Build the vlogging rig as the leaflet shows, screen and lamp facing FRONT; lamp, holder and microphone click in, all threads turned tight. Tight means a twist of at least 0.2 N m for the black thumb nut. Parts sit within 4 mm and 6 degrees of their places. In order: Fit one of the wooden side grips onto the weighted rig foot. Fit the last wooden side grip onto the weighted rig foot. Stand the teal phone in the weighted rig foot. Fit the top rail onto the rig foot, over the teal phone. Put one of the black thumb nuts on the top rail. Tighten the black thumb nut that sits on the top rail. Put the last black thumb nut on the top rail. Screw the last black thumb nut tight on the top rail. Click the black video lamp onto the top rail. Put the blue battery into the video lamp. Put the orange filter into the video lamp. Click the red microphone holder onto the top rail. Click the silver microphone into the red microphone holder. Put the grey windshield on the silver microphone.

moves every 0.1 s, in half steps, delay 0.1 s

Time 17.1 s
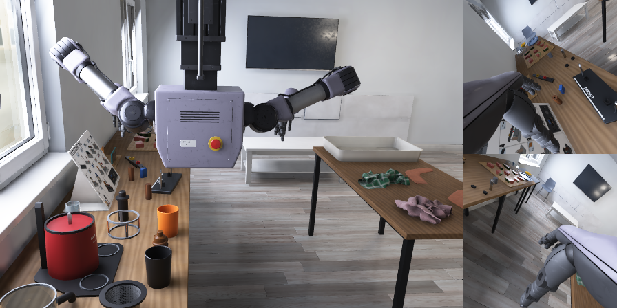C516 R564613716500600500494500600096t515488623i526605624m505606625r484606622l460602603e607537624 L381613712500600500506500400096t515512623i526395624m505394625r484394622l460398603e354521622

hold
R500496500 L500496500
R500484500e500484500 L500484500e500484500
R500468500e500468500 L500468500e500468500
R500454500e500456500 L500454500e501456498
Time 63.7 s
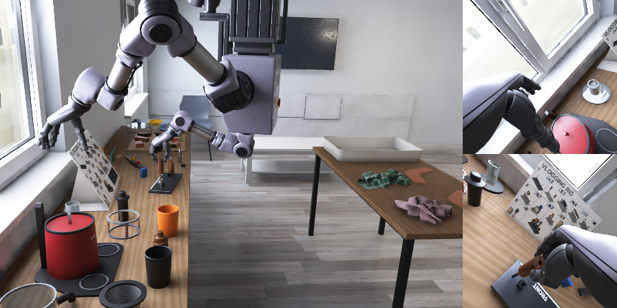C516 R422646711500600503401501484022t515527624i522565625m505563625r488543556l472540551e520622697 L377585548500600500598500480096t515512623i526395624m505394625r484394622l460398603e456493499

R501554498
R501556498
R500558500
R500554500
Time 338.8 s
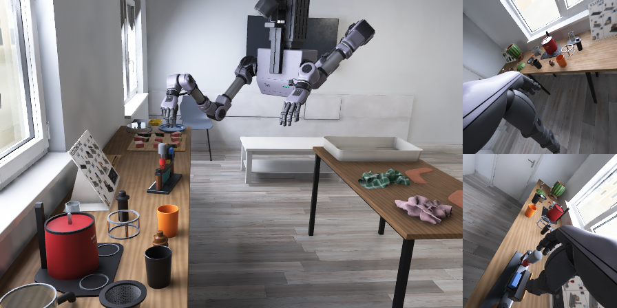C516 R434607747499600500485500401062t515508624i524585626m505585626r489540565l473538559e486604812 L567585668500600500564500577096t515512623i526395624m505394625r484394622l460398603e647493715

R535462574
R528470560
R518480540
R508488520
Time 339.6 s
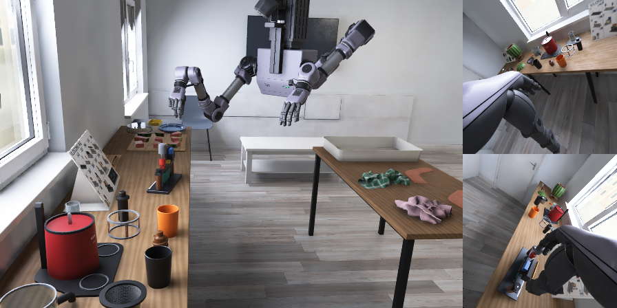C516 R441599763500600500486500401062t515508624i524585626m505585626r489540566l473538560e482608826 L567585668500600500564500577096t515512623i526395624m505394625r484394622l460398603e647493715

hold
hold
hold
hold
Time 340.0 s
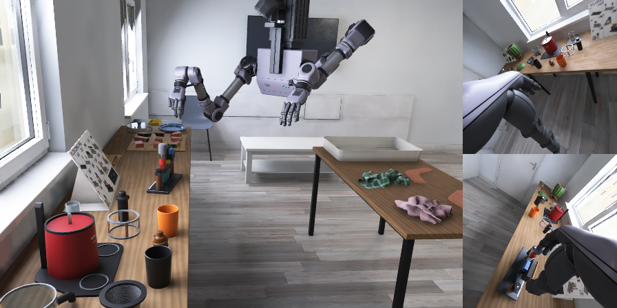C516 R441599763500600500486500401062t515508624i524585626m505585626r489540566l473538560e482608826 L567585668500600500564500577096t515512623i526395624m505394625r484394622l460398603e647493715

hold
hold
hold
hold
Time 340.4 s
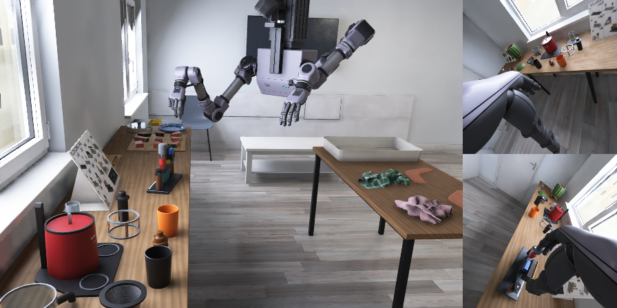C516 R441599763500600500486500401062t515508624i524585626m505585626r489540566l473538560e482608826 L567585668500600500564500577096t515512623i526395624m505394625r484394622l460398603e647493715

done
